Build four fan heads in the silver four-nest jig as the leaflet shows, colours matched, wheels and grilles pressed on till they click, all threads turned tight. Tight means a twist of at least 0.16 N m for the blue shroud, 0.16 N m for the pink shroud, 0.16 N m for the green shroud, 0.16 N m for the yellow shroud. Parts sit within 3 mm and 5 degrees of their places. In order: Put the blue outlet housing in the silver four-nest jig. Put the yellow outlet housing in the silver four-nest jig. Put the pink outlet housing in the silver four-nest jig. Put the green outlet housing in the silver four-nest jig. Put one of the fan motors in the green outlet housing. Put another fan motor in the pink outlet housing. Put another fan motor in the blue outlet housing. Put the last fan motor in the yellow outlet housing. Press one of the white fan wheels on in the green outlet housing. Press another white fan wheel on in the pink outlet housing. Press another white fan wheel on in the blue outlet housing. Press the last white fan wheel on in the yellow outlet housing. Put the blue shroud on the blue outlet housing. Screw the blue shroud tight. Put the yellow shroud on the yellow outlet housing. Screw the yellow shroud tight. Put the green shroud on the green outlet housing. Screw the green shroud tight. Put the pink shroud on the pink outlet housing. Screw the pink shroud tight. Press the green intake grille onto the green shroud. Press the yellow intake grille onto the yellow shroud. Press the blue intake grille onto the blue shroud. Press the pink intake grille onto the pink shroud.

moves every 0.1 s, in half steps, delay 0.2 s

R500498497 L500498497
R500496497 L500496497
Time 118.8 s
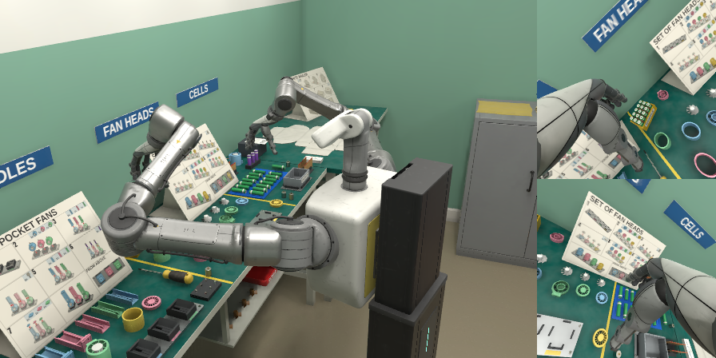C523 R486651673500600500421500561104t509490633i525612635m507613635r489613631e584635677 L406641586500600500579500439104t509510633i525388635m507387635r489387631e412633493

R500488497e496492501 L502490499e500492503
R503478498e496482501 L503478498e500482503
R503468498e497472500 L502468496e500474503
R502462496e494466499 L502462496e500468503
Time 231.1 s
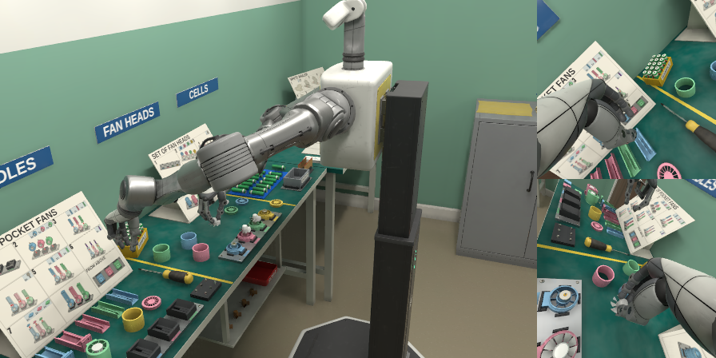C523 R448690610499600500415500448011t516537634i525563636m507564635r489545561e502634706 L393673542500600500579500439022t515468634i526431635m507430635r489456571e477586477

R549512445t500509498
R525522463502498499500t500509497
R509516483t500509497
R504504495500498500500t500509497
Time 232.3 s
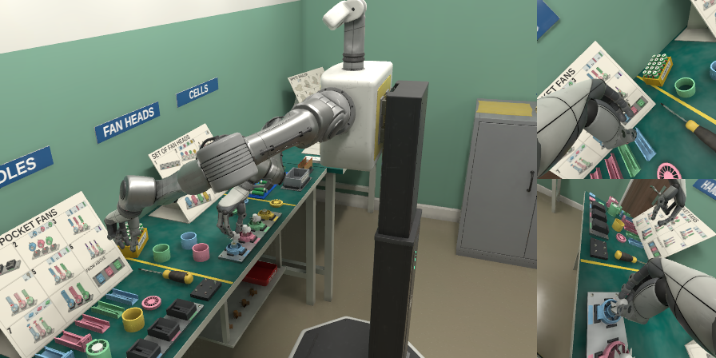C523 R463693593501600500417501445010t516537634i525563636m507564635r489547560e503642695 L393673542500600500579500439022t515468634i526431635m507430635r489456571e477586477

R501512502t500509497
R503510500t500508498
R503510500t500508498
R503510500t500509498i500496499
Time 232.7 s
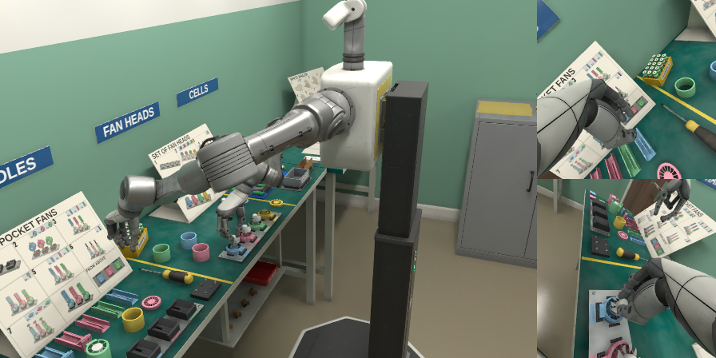C523 R463697593503600498417502445010t516537634i525563636m507564635r489547560e504644695 L393673542500600500579500439022t515468634i526431635m507430635r489456571e477586477

R504510502t500509498
R502514503t500509498i500497499m499497499
R501518502t500509497
R502520503t500509497
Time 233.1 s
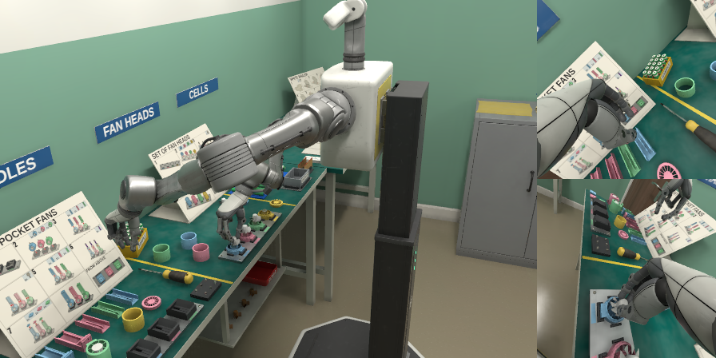C523 R463698593503600498417501445010t516537634i526562636m507564635r489547560e505645695 L393673542500600500579500439022t515468634i526431635m507430635r489456571e477586477

R502520503
hold
R502520503
hold
hold
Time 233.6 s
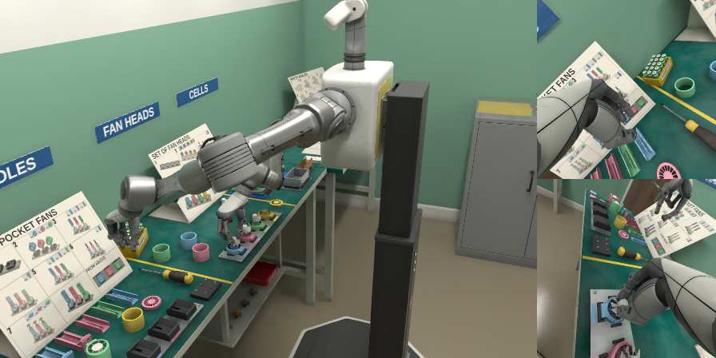C523 R463699593503600498417501445010t516536634i526562635m506563634r489547560e505645694 L393673542500600500579500439022t515468634i526431635m507430635r489456571e477586477

R502514503t500505499i500499500m500499500e499498498
R502508503t500500501i500499500m500499500
R502504503t500499500i500501500m500501500
R502500503t500499500
R502500503t500499500i500502500m500502500
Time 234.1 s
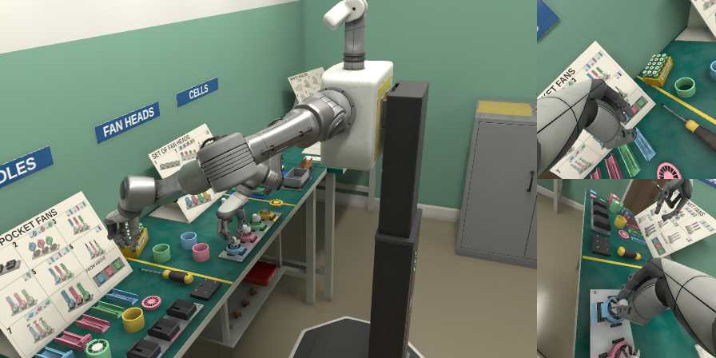C523 R463698593503600498417502445011t516535635i526561635m506563634r489547560e504644694 L393673542500600500579500439022t515468634i526431635m507430635r489456571e477586477

Rt500498500i500502500
Rt499495500i500505500m500504500
R504496502i500506501m500503500
R502480503
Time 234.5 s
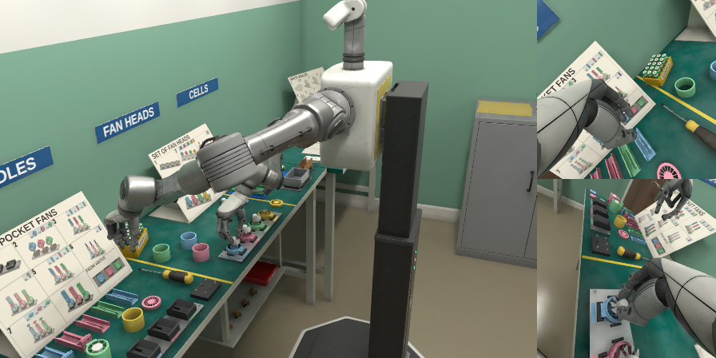C523 R463698593503600498417502445014t516534634i526563635m506565634r489547560e504644695 L393673542500600500579500439022t515468634i526431635m507430635r489456571e477586477

R500462510500502500500t500501500i500503500r500499502
R493460540500504500500m500501501r500498505
R489466574501506502500t500501500r500499506
R484474598501508502500m500501500r500499506e517468578
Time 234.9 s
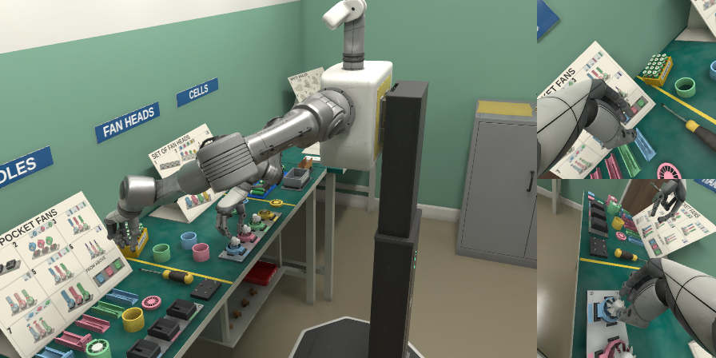C523 R463693595503600498416502446021t515531634i526569635m506568635r489546561e503642696 L393673542500600500579500439022t515468634i526431635m507430635r489456571e477586477

R483484609500508500500r500499505e525466584
R481490613500508500500r500498504e533470583
R481494613500510500500m501501500r500499503e538470579
R481496613501510502500
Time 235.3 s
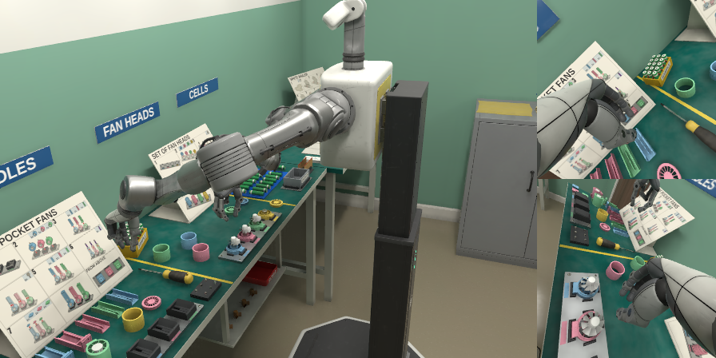C523 R458689620502600498413501451022t515532634i526570635m506569635r489544569e510635717 L393673542500600500579500439022t515468634i526431635m507430635r489456571e477586477

R481498613503508500500
R481500613502508499500
R481500613500510500500
R481502613501510502500e544464554
